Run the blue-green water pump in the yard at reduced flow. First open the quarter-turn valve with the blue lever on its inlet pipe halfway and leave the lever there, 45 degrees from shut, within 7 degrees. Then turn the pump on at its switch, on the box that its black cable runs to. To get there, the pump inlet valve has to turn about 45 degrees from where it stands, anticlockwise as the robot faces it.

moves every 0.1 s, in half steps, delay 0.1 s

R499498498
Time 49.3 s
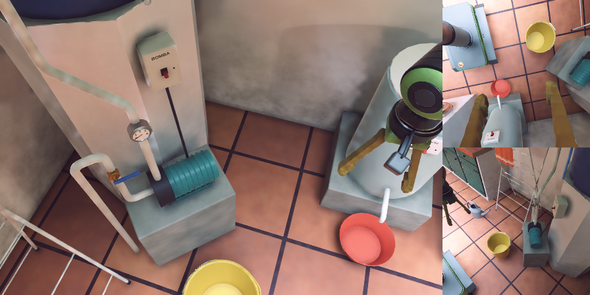C558 R565653325500600500405500532096e643520230

R490500501501500502500
R476504503504502505500
R455512509507504509500
R433520515508506514500
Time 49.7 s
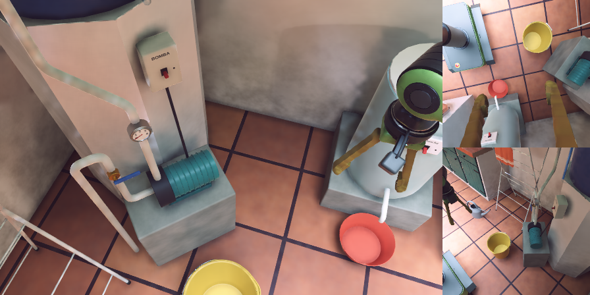C558 R560654326496600503406496533096e641520232

R416528519510508520500
R408536520513508523500
R405542518513510523500
R403546519513510523500
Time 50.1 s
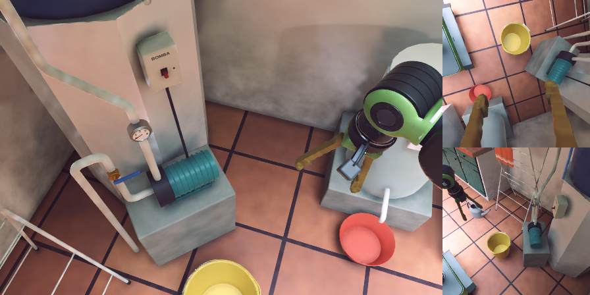C558 R541663331482598512410479538096e632522240

R407550518513508525500
R409554517513508525500
R411556517513510523500
R411556515513510523460
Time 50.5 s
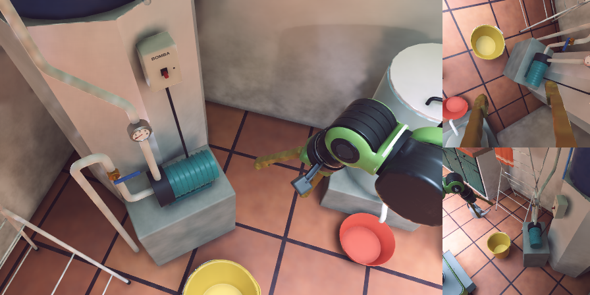C558 R520675336466591523418459541096e618527249

R413558516513510523460
R415560516513508523460
R415560516513508523460
R417560515513508523461
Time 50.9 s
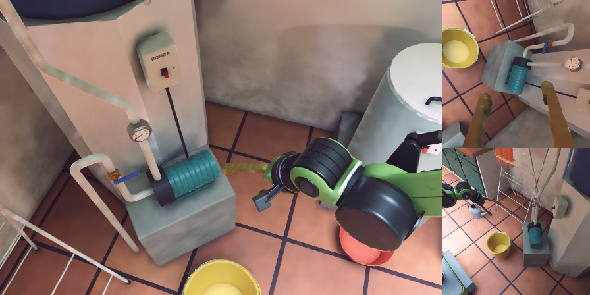C558 R501688340453581535430441541076e600536260

R418562517511508524500
R419564516511510524500
R419564516513510523500
R420564518512508521500
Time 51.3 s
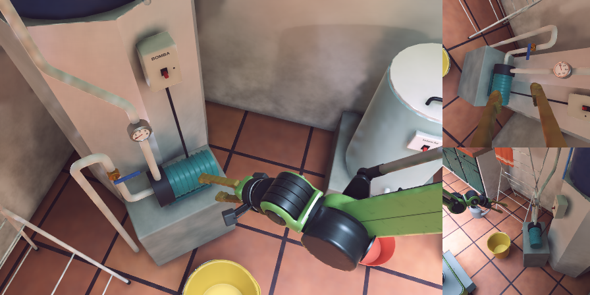C558 R486701344443569545443428539046e585547267

R422564520512508521500
R423562522513510523500
R421562522513510523500
R422564524512508521500
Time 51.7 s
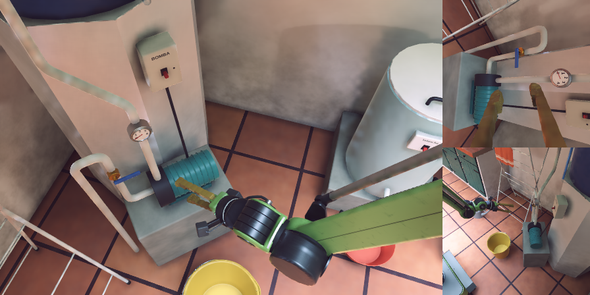C558 R466717351435551557462414534046e562574276

R425564527512508521500
R425560529512510521500
R428554533512510521500
R434548533510508520500
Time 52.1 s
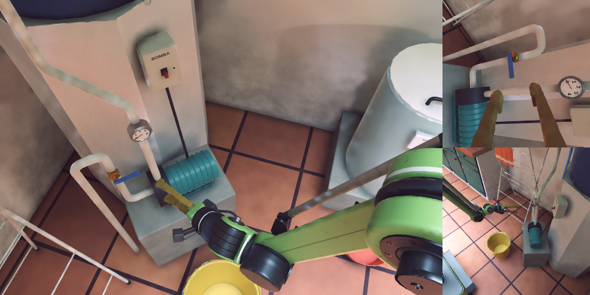C558 R449731358433534566479406527046e549599279

R450536529509506516500
R467522522507504510500
R480510512504502505500
hold
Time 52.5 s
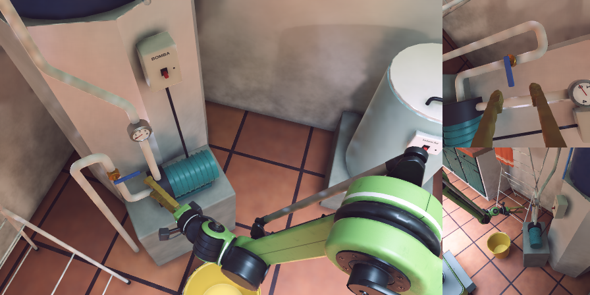C558 R441737364432525569488403523046e545613281

hold
hold
hold
hold
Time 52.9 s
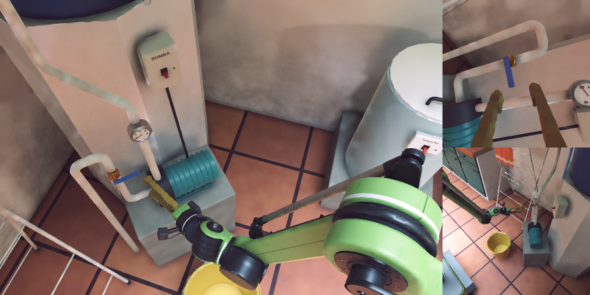C558 R441737364432525569488403523046e545613281

hold
R499498496
hold
R499498496
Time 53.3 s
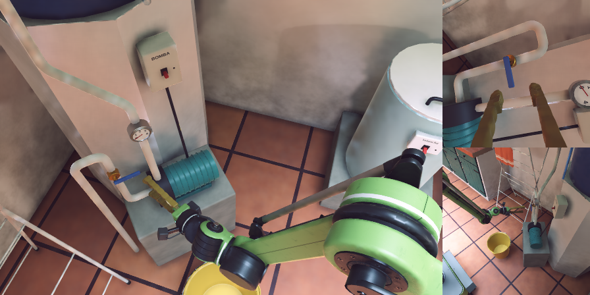C558 R441737364432525569488403523046e545613281

hold
hold
R491502505498500499500
R480508512493498498500
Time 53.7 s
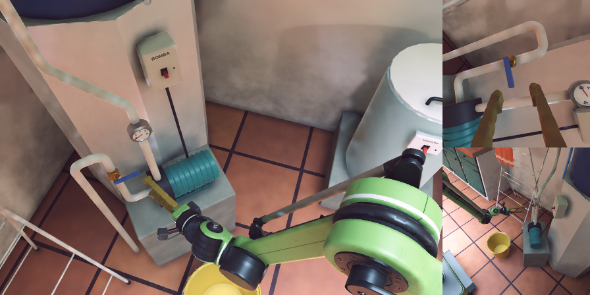C558 R440737364432525569488404524046e545613281

R466516520491496496500
R456520527488496495500
R451524532485496492500
R451524534485494492500
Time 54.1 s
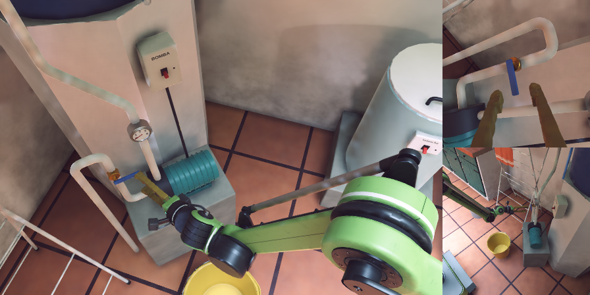C558 R431742371432535564483407532046e545617283

R459520532491496496500
R466516526498498499460
R474512518500500500460
R480508512500500500460
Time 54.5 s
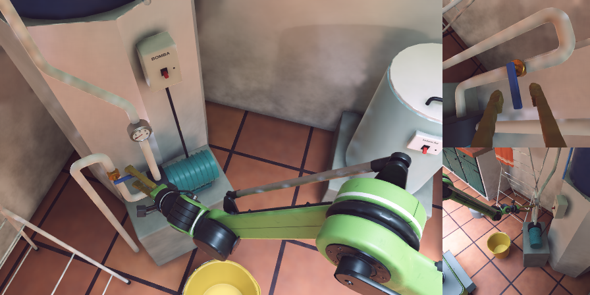C558 R423746377431539562481409536046e545624286

R491504505
R498500501500500500460
hold
hold
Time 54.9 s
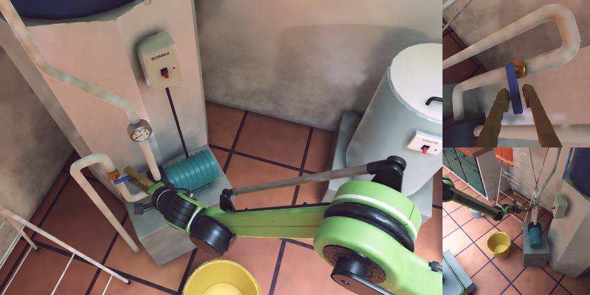C558 R422747378431539561481409536016e545625286

hold
hold
R498494499503500495500
R498490499507500490500
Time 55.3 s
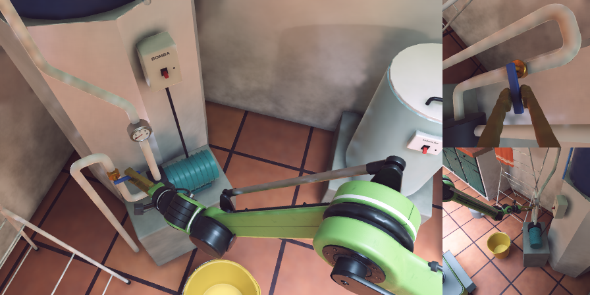C558 R422746378432539562479409536014e545625286

R498486499511500480500
R498484499516500475500
R497482497517500470500
R497480497516500468500
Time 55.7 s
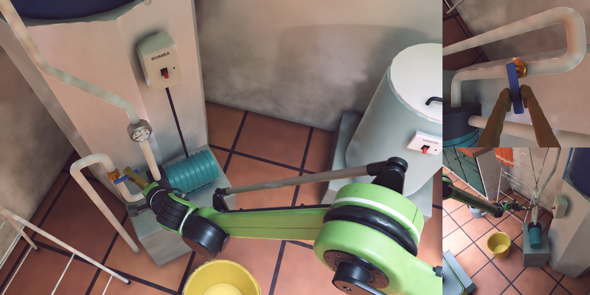C558 R422744378440545566462411527014e544622283

R495480497516500468500
R495480495516498468500
R493480496516498468500
R492480494518498468500
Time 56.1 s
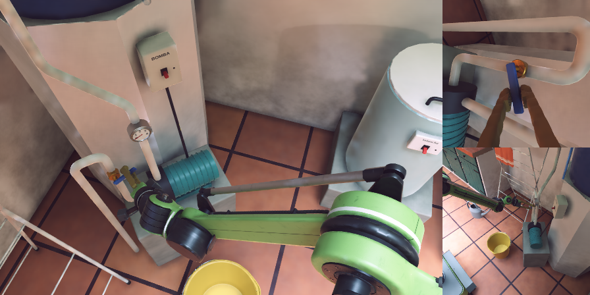C558 R422741378453551572441421517013e542620279

R492480494517498470500
R492482494515498473500
R493484496511498480500
R495486495507500488500
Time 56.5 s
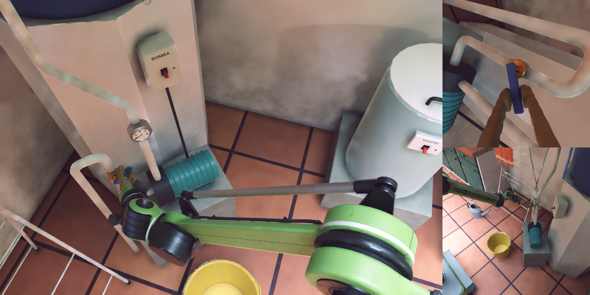C558 R420739377464552577425434509013e540622275

R495490497505500495500
R497490497
hold
hold
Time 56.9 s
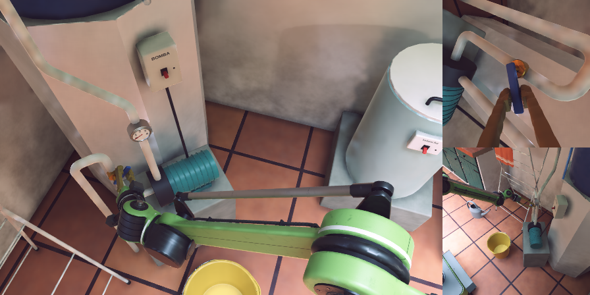C558 R420738377465552578423437508013e539622275

R497492497501500502525
hold
hold
hold
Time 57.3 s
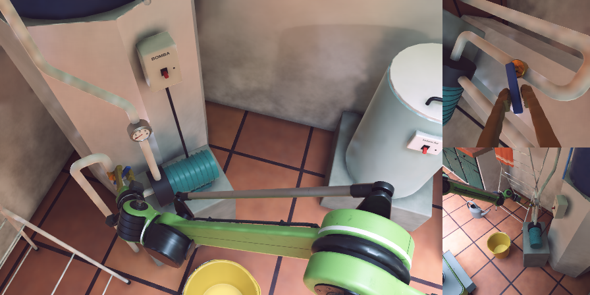C558 R420738377465552578423436508020e539622275

hold
hold
hold
hold
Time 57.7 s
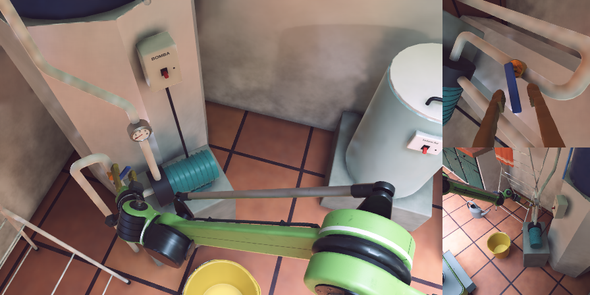C558 R420738377465552578424436508039e539622275

R504494493
R510486483
R521474471
R538462458
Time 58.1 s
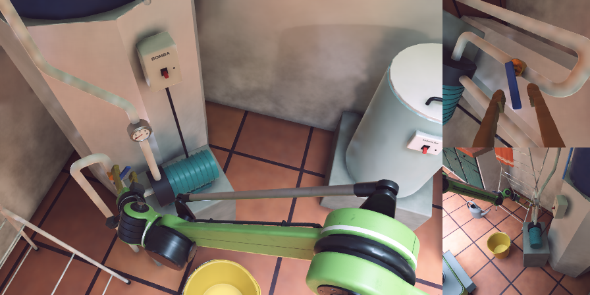C558 R421736374465551578424436508039e539620274

R557452457500500506500
R571444464499502517500
R578440476496506524500
R584440487497506528500
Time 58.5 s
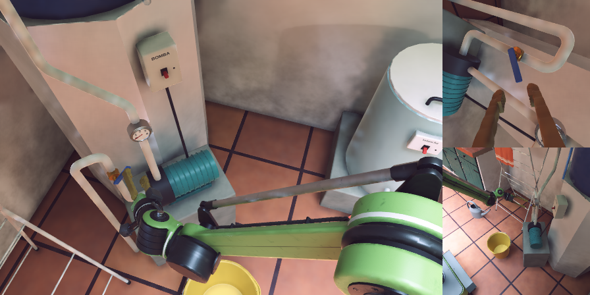C558 R435725366461548578430429508039e543602271

R586442503497506528462
R586444519495508528500
R580446534496508530500
R574448548498506530500
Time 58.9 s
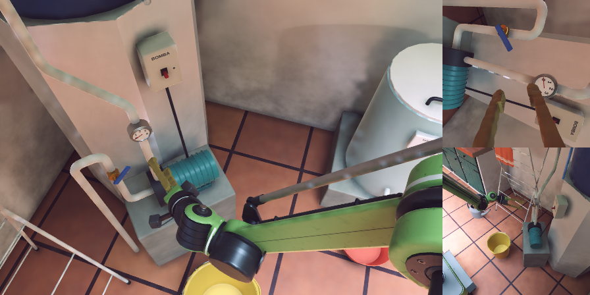C558 R456711369454540579450414514034e555582274

R562452566498506530500
R547456580498506530500
R527466590498506530500
R509472597498506530500
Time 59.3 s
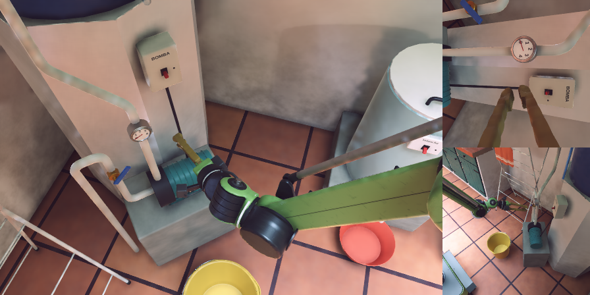C558 R467701386449531580472406518000e564578283

R491480594497506528500
R480488585498504523500
R477492567500504516500
R479496545500502508500
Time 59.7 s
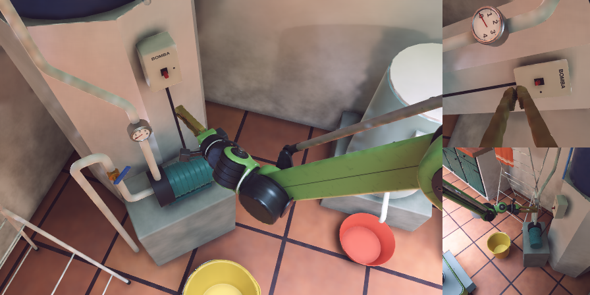C558 R464699405447523582489403520000e565585292

R488498524
R494498508
hold
hold
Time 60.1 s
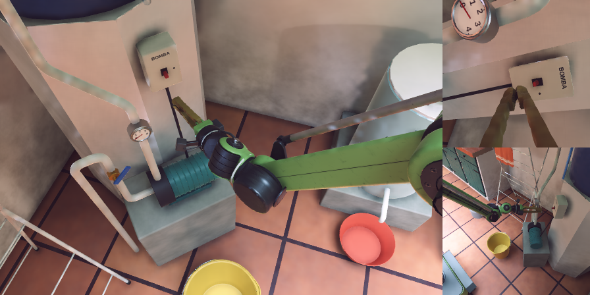C558 R463698409447522582490403520000e565587293

hold
R493500506
R488502518
R481506535
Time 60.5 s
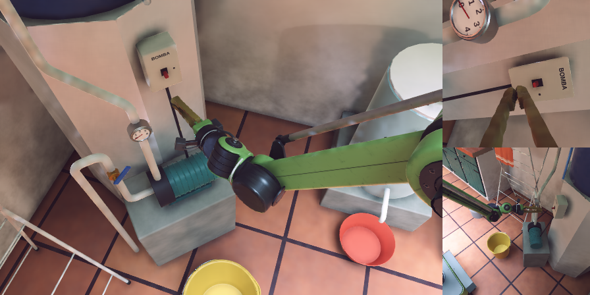C558 R462699410447522582490403520000e565587293

R473506545
R475506544500498500500
R479502537
R485500527
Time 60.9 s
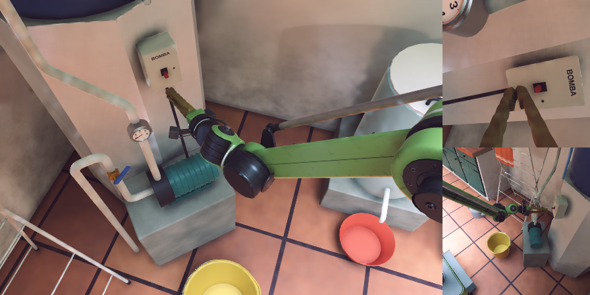C558 R457700420446523581490403520000e564593297

R486502518
R490500515
R491500513
R493494510
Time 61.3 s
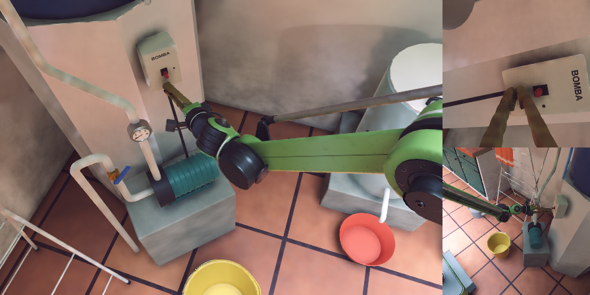C558 R454701425446523581490403520000e564597299

R494488508
R495486504
R498484499
R499482496
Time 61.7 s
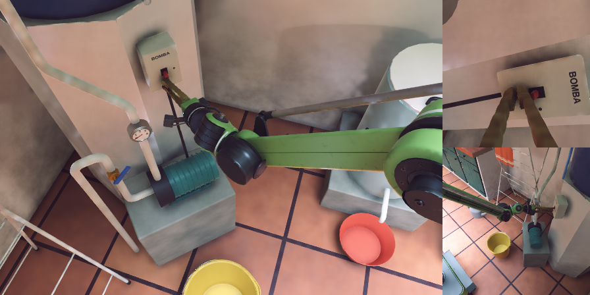C558 R453698427446523581490403520000e564597299

R499482498
R498486499
hold
hold
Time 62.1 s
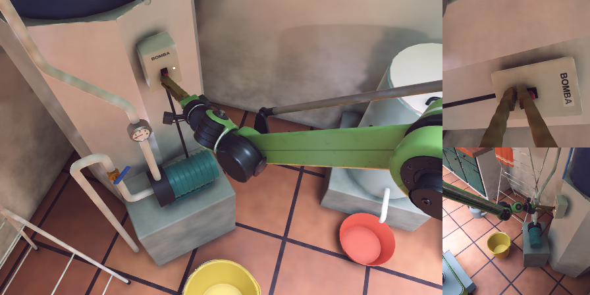C558 R453696427446523581490403520000e565595299

hold
R505500488
R510500476
R518500462
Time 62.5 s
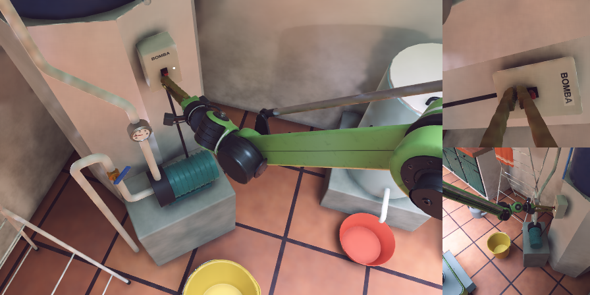C558 R455696425446522581490403520000e565594298

R527500449500500500540
R537498438500500500540
R543498432500500500540
R545496431500500500540
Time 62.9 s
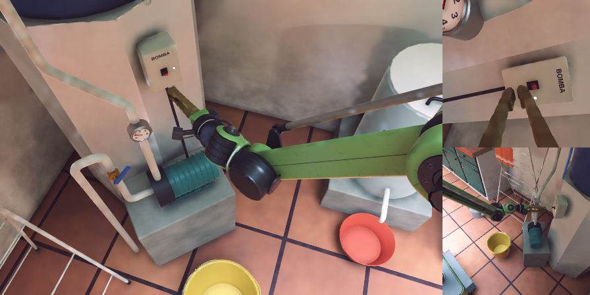C558 R461696414446522581490402520008e566588295

R546494433499502498540
R543494440499502498540
R535494449500500500540
R525494464500500500540
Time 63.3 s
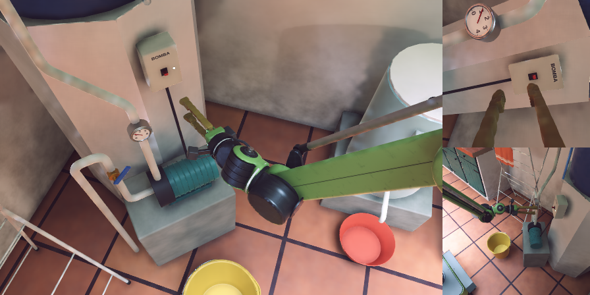C558 R472695399446522581490402520048e568578289

R516496475500500500540
R509498487500500500539
hold
hold
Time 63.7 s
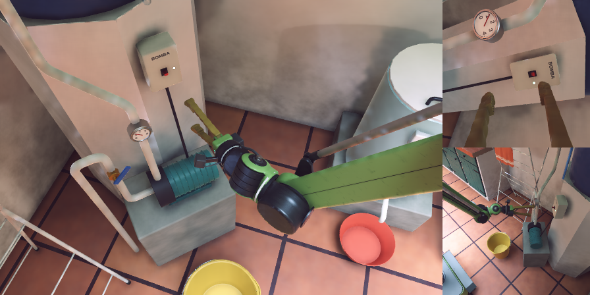C558 R474695396446522581490402520079e569576288

hold
hold
hold
hold
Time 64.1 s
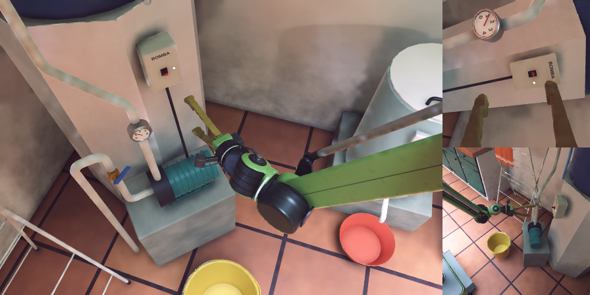C558 R474695396446522581490402520096e569576288

hold
hold
hold
hold
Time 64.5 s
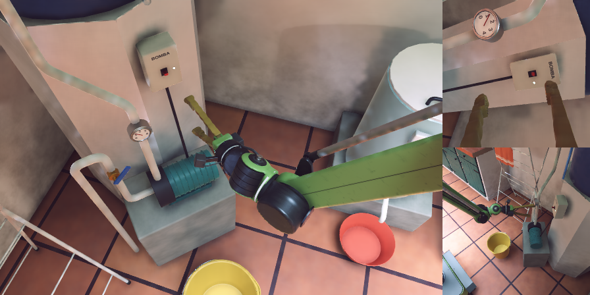C558 R474695396446522581490402520096e569576288

hold
hold
hold
hold
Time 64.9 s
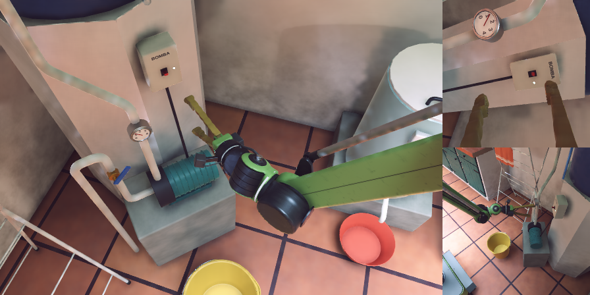C558 R474695396446522581490402520096e569576288

hold
hold
